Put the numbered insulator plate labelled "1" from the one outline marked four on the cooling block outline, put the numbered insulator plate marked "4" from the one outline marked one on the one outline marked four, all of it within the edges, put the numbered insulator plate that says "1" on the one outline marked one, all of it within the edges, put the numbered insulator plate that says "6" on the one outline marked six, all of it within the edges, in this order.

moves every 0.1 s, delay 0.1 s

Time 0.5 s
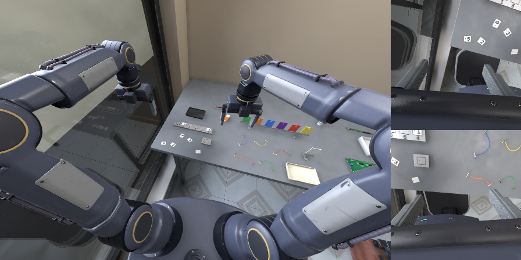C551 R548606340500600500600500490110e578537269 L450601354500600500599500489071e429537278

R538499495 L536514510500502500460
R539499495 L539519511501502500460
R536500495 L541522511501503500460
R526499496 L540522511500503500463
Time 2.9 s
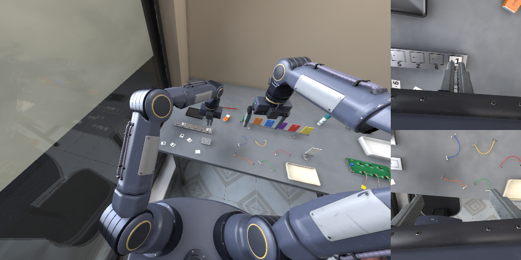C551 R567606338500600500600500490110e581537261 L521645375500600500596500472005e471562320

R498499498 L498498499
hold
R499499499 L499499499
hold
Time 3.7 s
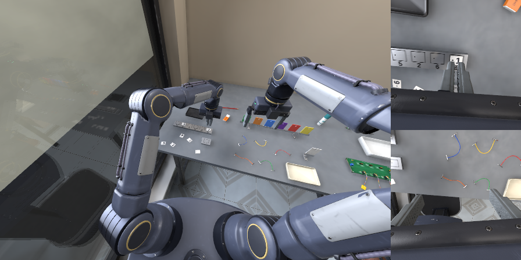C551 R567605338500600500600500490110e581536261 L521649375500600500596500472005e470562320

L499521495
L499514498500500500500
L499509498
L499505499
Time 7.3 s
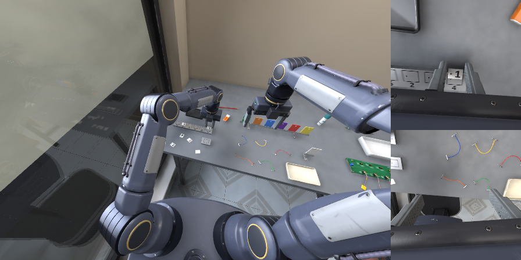C551 R567605338500600500600500490110e581536261 L522655380500600500596500471024e474569325

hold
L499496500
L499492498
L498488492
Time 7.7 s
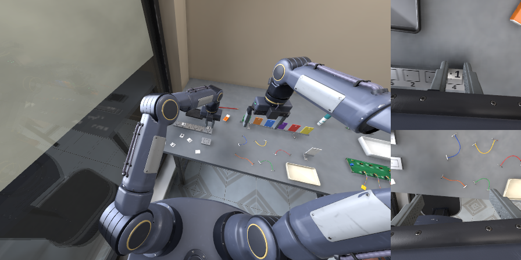C551 R567605338500600500600500490110e581536261 L522654380500600500596500471024e474569324

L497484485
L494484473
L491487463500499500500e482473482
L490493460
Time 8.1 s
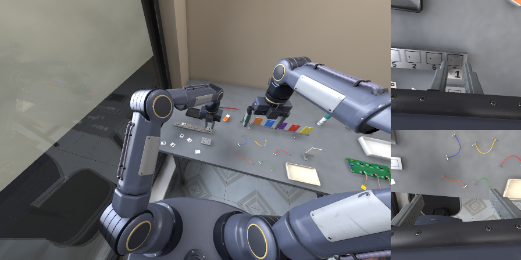C551 R567605337500600500600500490110e581536261 L520648369500600500596500472025e469559318

L491500463500499500500
L494504474
L496505483
L497504492
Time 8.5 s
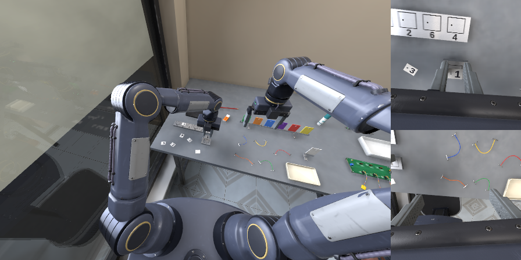C551 R567605338500600500600500490110e581536261 L518649357500600500596500473024e465553313

hold
L499499499
hold
hold
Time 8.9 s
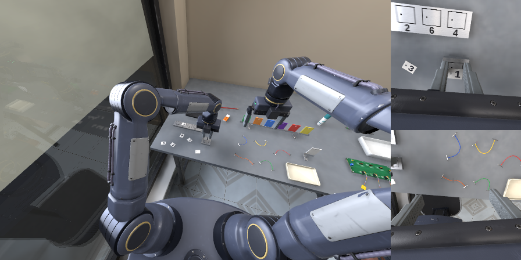C551 R567605338500600500600500490110e581536261 L517649357500600500596500473024e465552313

L500501499
L500508499
L499514498
L499511499
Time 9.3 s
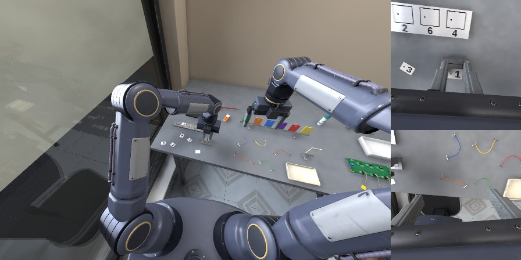C551 R567605338500600500600500490110e581537261 L517654356500600500596500473024e466554314

L499506499
hold
L499501499500500500504
hold
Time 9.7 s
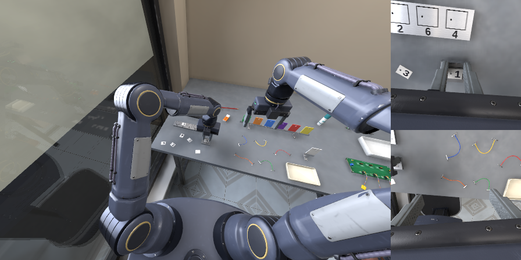C551 R567605338500600500600500490110e581536261 L517655356500600500596500473024e466554314

hold
L500496499
L499492500500500500479
L494488504
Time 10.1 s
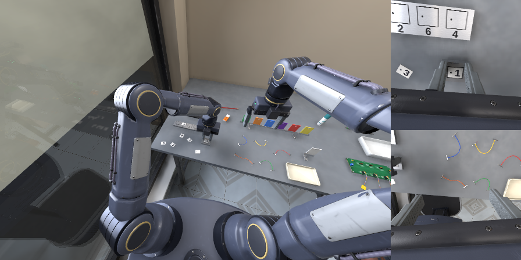C551 R567605338500600500600500490110e581536261 L517653356500600500596500473028e466554314

L487485509
L479485516
L472485522
L468488525
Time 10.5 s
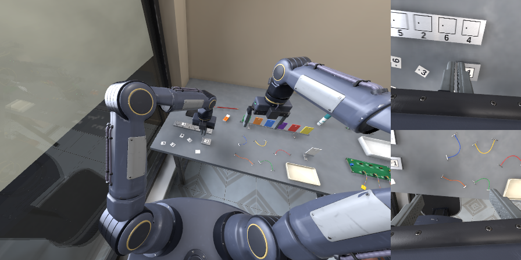C551 R567605338500600500600500490110e581536261 L509647364500600500596500473005e460553314

L466490527
L464493529
L465496528
L468499526500501500500
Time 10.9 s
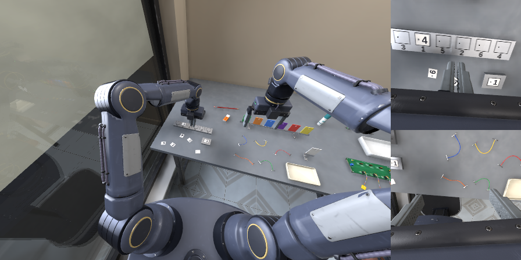C551 R567605338500600500600500490110e581536261 L493644376500600499596500473005e453555317

L472501523
L477503517
L485504511501500500500
L493502505
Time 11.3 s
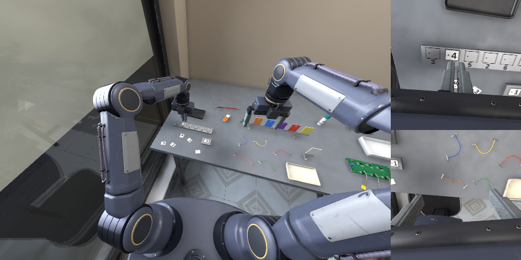C551 R567605338500600500600500490110e581536261 L484646384500600500596500472005e450559320

hold
hold
hold
hold
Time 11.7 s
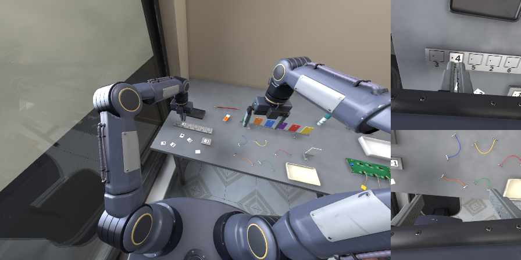C551 R567605338500600500600500490110e581536261 L483646385500600500596500472005e449559320

L500500499
L501500499
hold
hold
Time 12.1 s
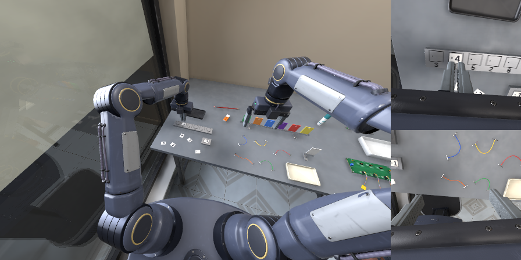C551 R567605338500600500600500490110e581536261 L484646385500600500596500472005e450559320

hold
hold
L499509499
L499519499
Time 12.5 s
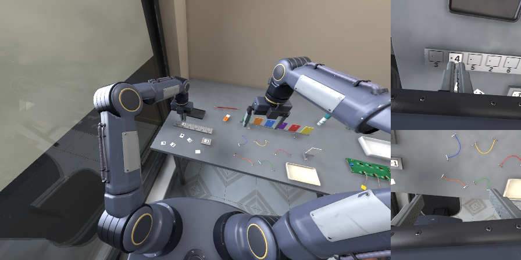C551 R567605338500600500600500490110e581536261 L484647385500600500596500472005e450559320

L499520499
L500514499
L500508499
L500504499
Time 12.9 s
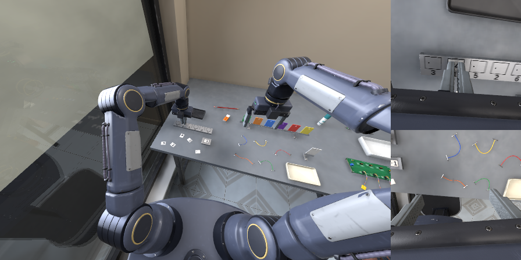C551 R567605338500600500600500490110e581536261 L483654385500600500596500472005e450562322

L500502499
L500501499500501500500
L500500501500507500500
L500500502500513500500
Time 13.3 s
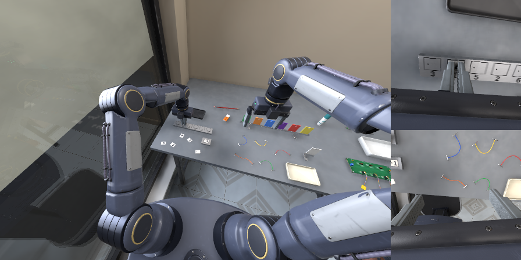C551 R567605338500600500600500490110e581536261 L484655385500600500594500465005e450562323

L501501503500515500500
L501501503500514500500
L501501503500503500500
L501500503500490500500
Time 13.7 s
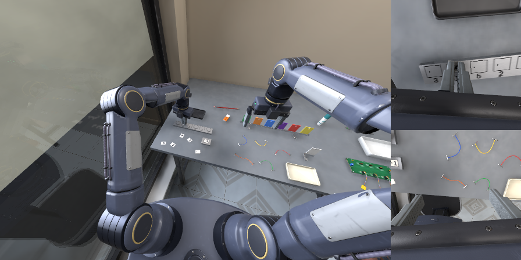C551 R567605338500600500600500490110e581536261 L484655387500600500588500453005e450564324

L501501503500484500500
L500500502500485500528
L500498501500491500500
L500496501
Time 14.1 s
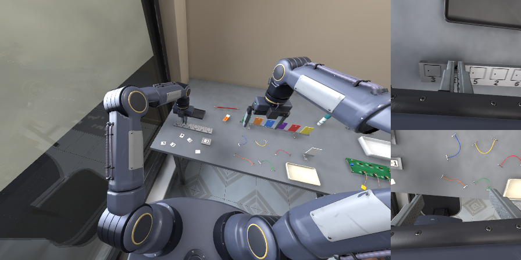C551 R567605338500600500600500490110e581536261 L484655388500600499596500471005e452564324

L501495504
L502495507
L502497507
L501499504
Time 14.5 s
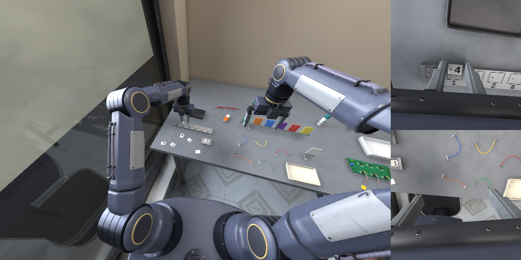C551 R567605338500600500600500490110e581536261 L485653391500600499596500472033e453565325

L501500501
L500499500
hold
hold
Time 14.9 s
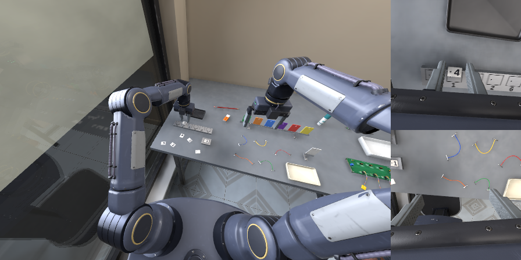C551 R567605338500600500600500490110e581536261 L485653391500600500596500472033e453566326

hold
hold
L500503499501501500500
L500506499501503500500
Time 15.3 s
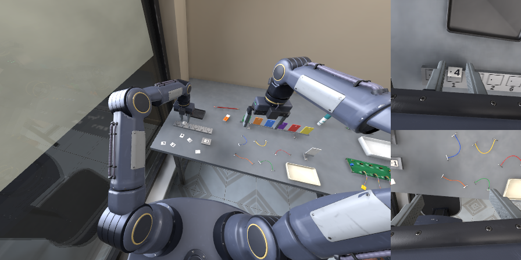C551 R567605338500600500600500490110e581536261 L485654391500600500596500470033e453566326

L499505499
hold
L500500499
L500500499500500500489
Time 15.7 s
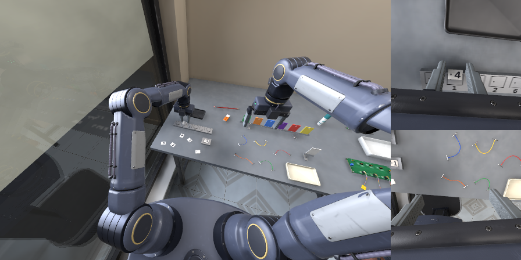C551 R567605338500600500600500490110e581536261 L485655391500600500595500469033e453566326

hold
hold
hold
hold
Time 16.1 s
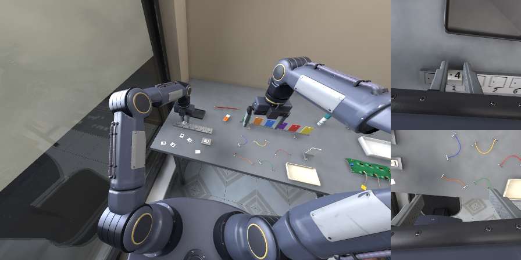C551 R567605338500600500600500490110e581536261 L485656391500600500595500469024e453567326

L499495499
L501492499
L509488496
L518486492
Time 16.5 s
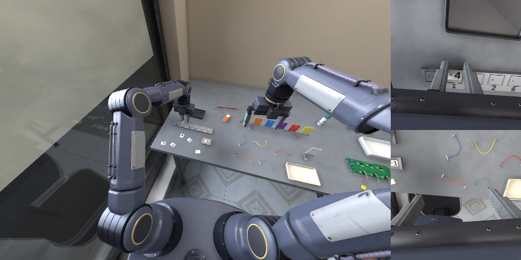C551 R567605338500600500600500490110e581536261 L488652390500600500595500469024e454565325

L528486488500499500500
L538488485e516498497
L544492483500499500500e520500498
L546496482
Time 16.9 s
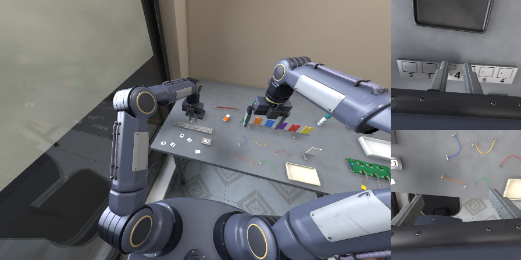C551 R567605338500600500600500490110e581536261 L503648385500600500596500470024e461563323

L544499483500499500500
L538502485
L529505488
L519505492500499499500
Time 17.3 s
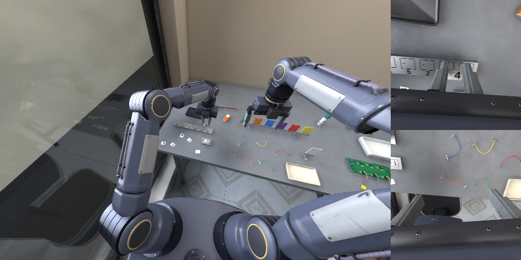C551 R567605338500600500600500490110e581536261 L520649378499600500596501471024e471565322

L508503496
hold
hold
hold
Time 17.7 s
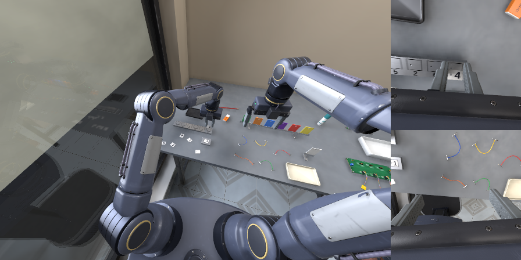C551 R567605338500600500600500490110e581536261 L522650377500600500596500472024e472565322

hold
hold
hold
hold
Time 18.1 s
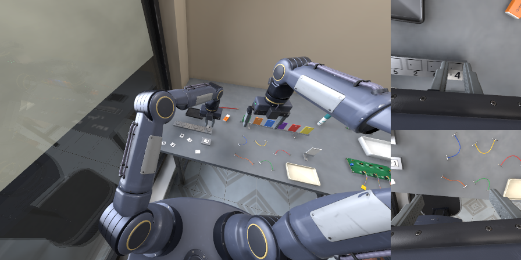C551 R567605338500600500600500490110e581536261 L522650377500600500596500472024e472565322

hold
L499507499
L499514499
L499512499
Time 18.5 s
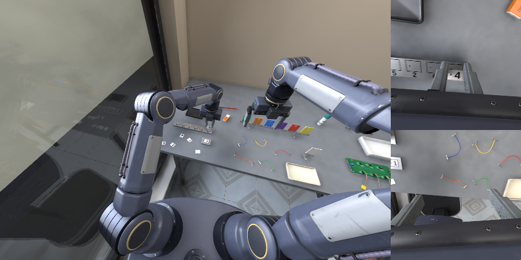C551 R567605338500600500600500490110e581536261 L522654377500600500596500472024e472566323

L499506499
hold
L499500499500500500504
hold
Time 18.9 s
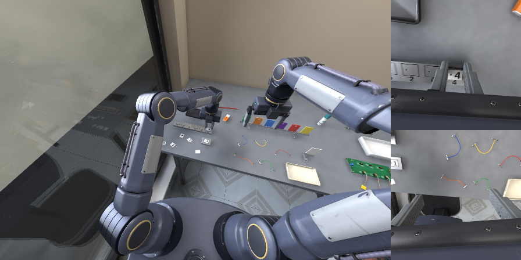C551 R567605338500600500600500490110e581536261 L522655377500600500596500472024e472567323

hold
L499496499
L499493499
L500491499
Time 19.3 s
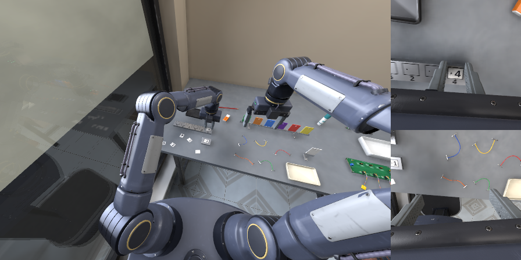C551 R567605338500600500600500490110e581536261 L521653377500600500596500472028e472566323

L500491499
hold
hold
hold
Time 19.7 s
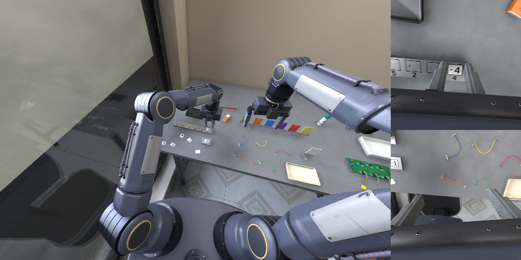C551 R567605338500600500600500490110e581536261 L522651377500600500596500472028e472566323

hold
L498491493500500500479
L496484485
L493481472
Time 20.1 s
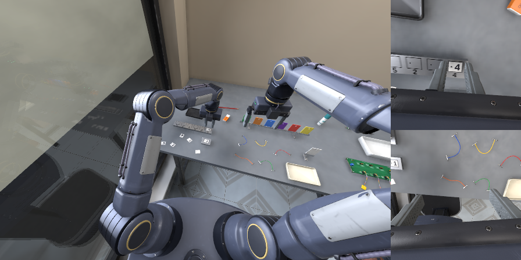C551 R567605337500600500600500490110e581536261 L521648374500600500596500472028e470562320

L491484462
L490491460
L491498462
L493503472
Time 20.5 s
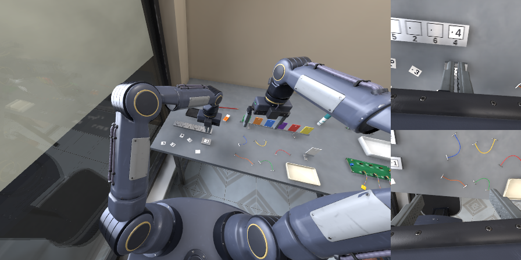C551 R567605338500600500600500490110e581536261 L517644358500600500596500472005e464551311

L496505482
L497504491
L499501496500499500500
L499499499
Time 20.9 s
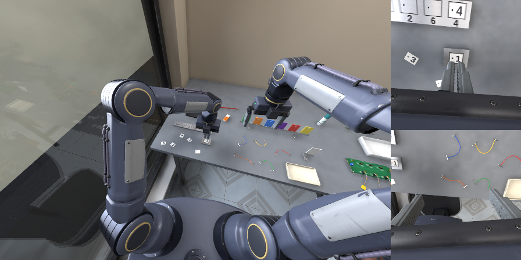C551 R567605338500600500600500490110e581536261 L516646353500600500596500473005e463549309

hold
hold
hold
L500510499
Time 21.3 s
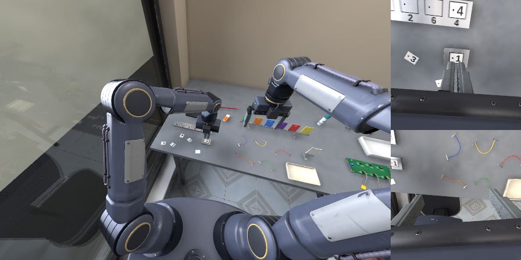C551 R567605338500600500600500490110e581536261 L516646353500600500596500473005e463549309

L500520499
L499519500
L499514500
L500508499
